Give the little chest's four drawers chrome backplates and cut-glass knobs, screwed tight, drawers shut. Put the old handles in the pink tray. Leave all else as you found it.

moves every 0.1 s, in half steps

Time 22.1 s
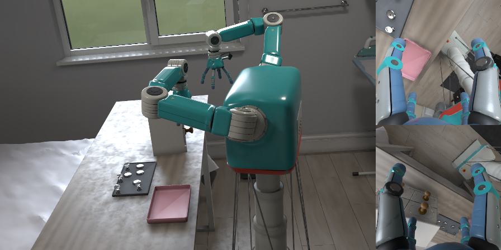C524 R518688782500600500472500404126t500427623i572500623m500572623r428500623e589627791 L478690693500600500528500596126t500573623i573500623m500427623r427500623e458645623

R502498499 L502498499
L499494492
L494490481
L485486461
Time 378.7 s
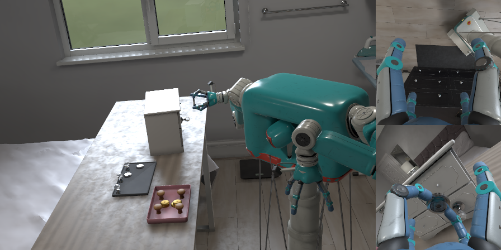C524 R486722818400500494499599510032t500478611i575500622m500524611r424500621e547725751 L570699535502600500431501572126t500573623i573500623m500427623r427500623e635668510

hold
hold
hold
hold
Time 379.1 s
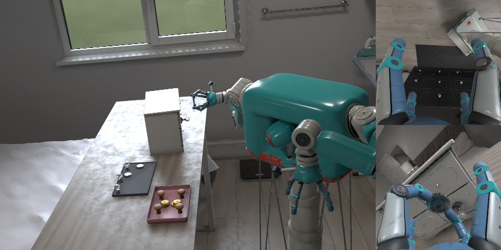C524 R486723818400500494499599510032t500478611i575500622m500524611r424500621e547725750 L570700535502600500431501572126t500573623i573500623m500427623r427500623e635668510

R502500506
R501502508
hold
hold
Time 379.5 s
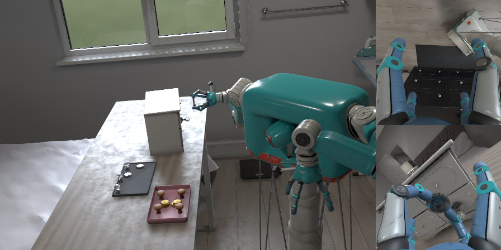C524 R486723818400500494499599510032t500478611i575500622m500524611r424500621e547724751 L570699535502600499431501572126t500573623i573500623m500427623r427500623e635668510

R503500503
hold
R499500503
R488500502500498500500
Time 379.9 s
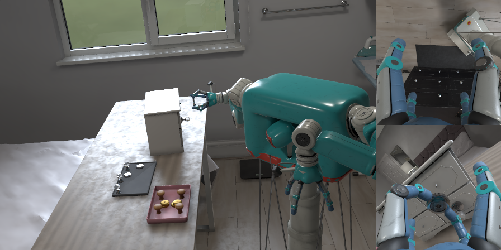C524 R486723818400500494499599510032t500478611i575500622m500524611r424500621e547724751 L570699535502600500431501572126t500573623i573500623m500427623r427500623e635668510

R477500499500496500500
R465500497500496500500
R459500497500494500500
R457498497501494502500
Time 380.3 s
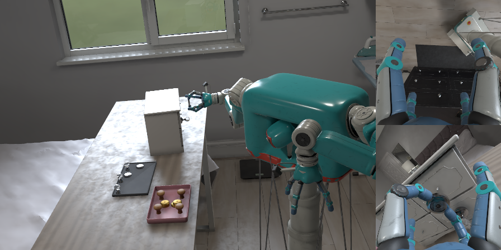C524 R480723817400500492499599510032t500478611i575500622m500524611r424500621e543724752 L570699535502600500431501572126t500573623i573500623m500427623r427500623e635668510

R463500497
R470500499498498501500
R479500500
R484500503500498500500
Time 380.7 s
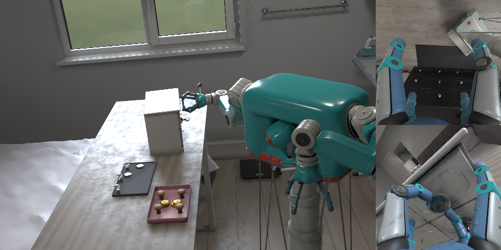C524 R472723816401499489498600510032t500478611i575500622m500524611r424500621e539723752 L570700535502600500431501572126t500573623i573500623m500427623r427500623e635668510

R489500504
R492498502
hold
hold
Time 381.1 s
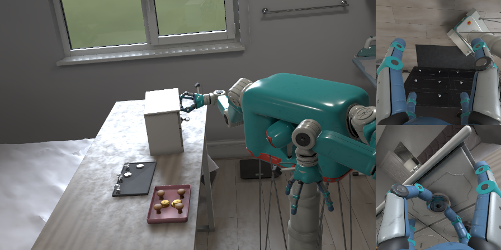C524 R469723815401499488498599510032t500478611i577500621m500524611r424500621e538722753 L570699535502600499431501572126t500573623i573500623m500427623r427500623e635668510

hold
R497500503t500511493i498500501m500484492r501500501
R492500502t500509494m500488494
R492500502t500507496m500490496
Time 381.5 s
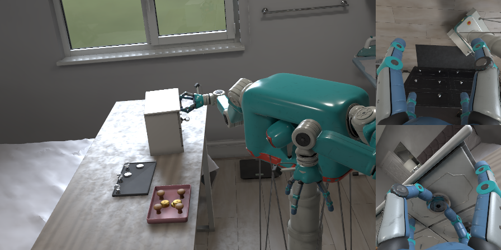C524 R468723815401499488498599510032t500478611i577500621m500524611r424500622e537722753 L570699535502600499431501572126t500573623i573500623m500427623r427500623e635668510

R492500502t500506496m500492497
Rt500505497m500494498
R494500502t500503498i498500501m500495498r501500500
Rt500501499i499500500m500498499
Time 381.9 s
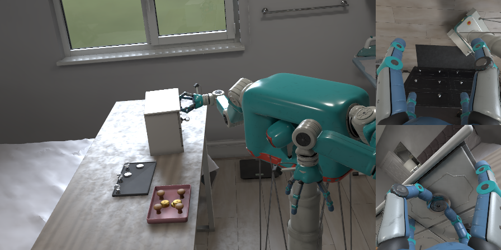C524 R468723815401499488498599510033t500478611i578500621m500524611r424500622e537722753 L570699535502600499431501572126t500573623i573500623m500427623r427500623e635668510

Rt500499500i499500500m500501500r501500500
Rt500498500i499500500m500502500
Rt500496500i499500501m500504500r501500501
Rt500495500m500505500
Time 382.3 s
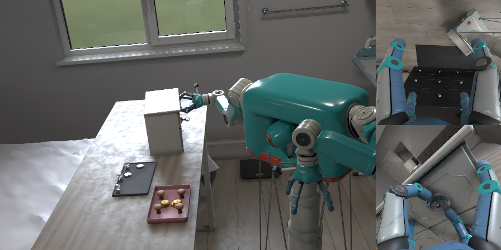C524 R467723815401499488498599510036t500476611i578500620m500526611r424500621e537722753 L570699535502600499431501572126t500573623i573500623m500427623r427500623e635668510

Rt500495501i506500497m500505500r491500496
Ri511500494m500503500r488500493
Ri512500493r485500491
Rt500499500i516500488r486500490
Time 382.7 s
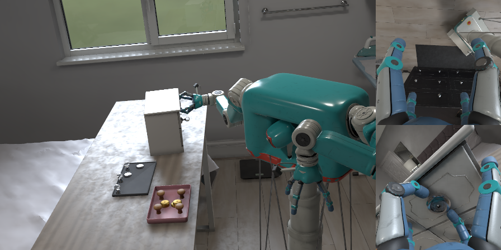C524 R467723815401499488498599510045t500472611i587500616m500530611r413500616e537722753 L570699535502600500431501572126t500573623i573500623m500427623r427500623e635668510

R499498504t500495502i509500492m500503502
R506498504t500494503i506500495
R516498505499502498500t500494503
R535500505499506498500t500497501
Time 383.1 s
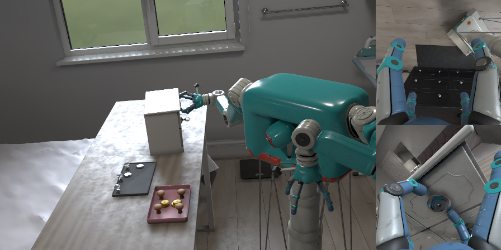C524 R468723815401499489498600510052t500466614i597500608m500532613r405500610e537723752 L570699535502600500431501572126t500573623i573500623m500427623r427500623e635668510

R553500508t500501500
R555500507500504500500
R547500508
R527500506500502500500
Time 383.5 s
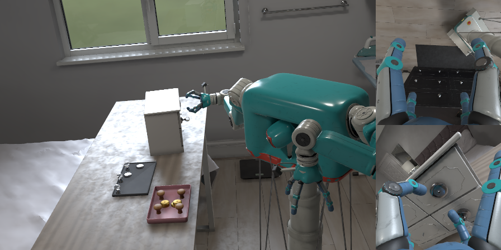C524 R479723816400500492499600510052t500467614i597500608m500533613r405500610e544725750 L570699535502600499431501572126t500573623i573500623m500427623r427500623e635668510

hold
R503500503
hold
R505500503
